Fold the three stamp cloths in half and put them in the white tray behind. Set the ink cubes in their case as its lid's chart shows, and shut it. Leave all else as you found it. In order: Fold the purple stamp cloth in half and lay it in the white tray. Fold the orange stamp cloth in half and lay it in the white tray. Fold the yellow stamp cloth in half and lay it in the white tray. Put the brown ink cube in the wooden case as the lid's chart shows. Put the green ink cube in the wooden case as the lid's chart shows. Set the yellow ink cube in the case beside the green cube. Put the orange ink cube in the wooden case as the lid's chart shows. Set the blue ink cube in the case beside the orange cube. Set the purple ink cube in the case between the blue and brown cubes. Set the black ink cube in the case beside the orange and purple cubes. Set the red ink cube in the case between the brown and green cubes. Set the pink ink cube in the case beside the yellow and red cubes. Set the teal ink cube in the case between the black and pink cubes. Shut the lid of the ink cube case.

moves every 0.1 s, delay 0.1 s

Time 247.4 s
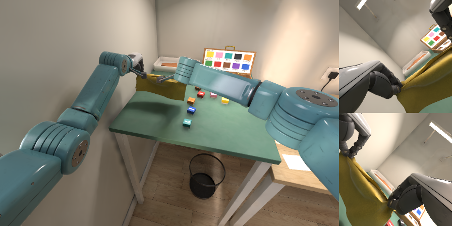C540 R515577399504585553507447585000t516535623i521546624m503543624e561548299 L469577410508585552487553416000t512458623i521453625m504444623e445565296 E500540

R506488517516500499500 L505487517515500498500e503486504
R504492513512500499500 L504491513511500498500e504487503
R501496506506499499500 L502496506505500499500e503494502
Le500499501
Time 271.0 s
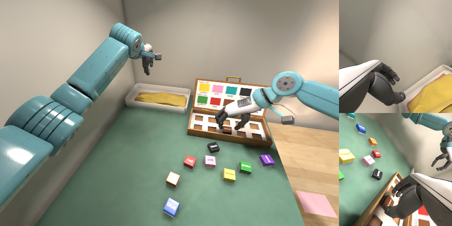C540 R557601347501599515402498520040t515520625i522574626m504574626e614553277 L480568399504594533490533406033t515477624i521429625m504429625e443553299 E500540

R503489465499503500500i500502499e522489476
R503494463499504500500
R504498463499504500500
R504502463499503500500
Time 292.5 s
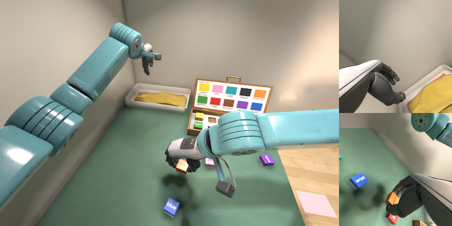C540 R512601308508599512409502542028t515526624i521569625m505569625e602547288 L480568399504594533490533406033t515477624i521429625m504429625e443553299 E500540

R533492522499497497500
R533493522499498497500
R533495522499498497500
R533496522499498497500
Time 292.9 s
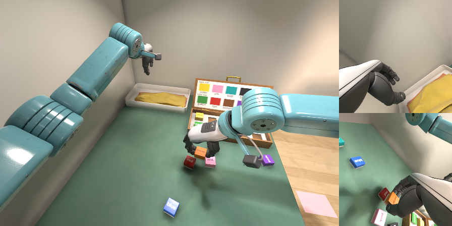C540 R527597318511599511408506538028t515526624i521569625m505569625e611543281 L480568399504594533490533406033t515477624i521429625m504429625e443553299 E500540

R533497523500497497500
R533498523500497498500
R533499522499497498500
R534499522499498497500e506497494
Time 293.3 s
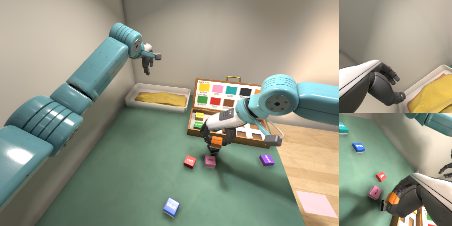C540 R541596327513599510406509534028t515526624i521569625m505569625e616542276 L480568399504594533490533406033t515477624i521429625m504429625e443553299 E500540

R533500522499498497500e504497496
R533500523500497497500e502500498
R533501523500497497500e500501500
R534501522499497497500
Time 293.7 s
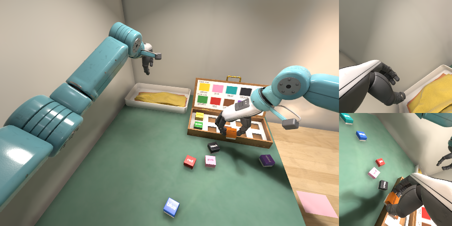C540 R555596336517598510406513530028t515526624i521569625m505569625e618542274 L480567399504594533490533406033t515477624i521429625m504429625e443553299 E500540

R533501522
R533502522500498498500
R533502522500497497500
R533502522499497497500
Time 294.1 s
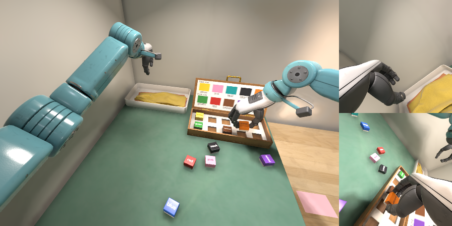C540 R568596345519598509405515527028t515526624i521569625m505569625e617543275 L480567399504594533490533406033t515477624i521429625m504429625e443553299 E500540

R532504522499498497500
R530506520500498497500
R523510516500498498500
R516512511500499498500
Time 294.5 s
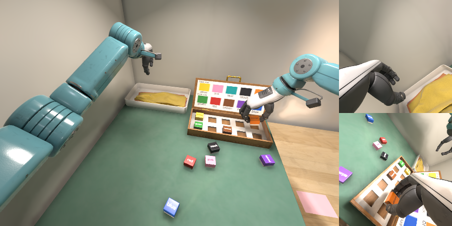C540 R583598354522597509405519523028t515526624i521569625m505569625e613544279 L480567399504594533490533406033t515477624i521429625m504429625e443553299 E500540

R510510507
R506505504500499499500
hold
R500501500500500500500
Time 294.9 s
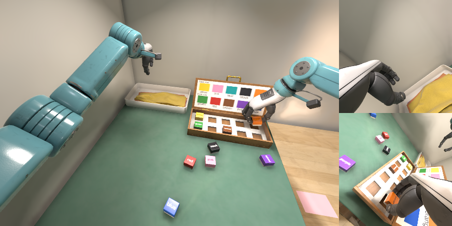C540 R587602357523597509405521522028t515526624i521569625m505569625e610546281 L480567399504594533490533406033t515477624i521429625m504429625e443553299 E500540

R500501500
hold
hold
hold
R500502500501500500500e501497499
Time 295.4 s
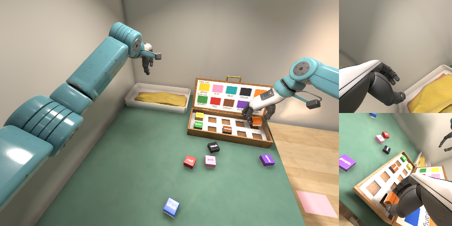C540 R587602357523597509405521522028t515526624i521569625m505569625e610546281 L480567399504594533490533406033t515477624i521429625m504429625e443553299 E500540

R500505500502500499500
R500507500
R500508500
R500506500
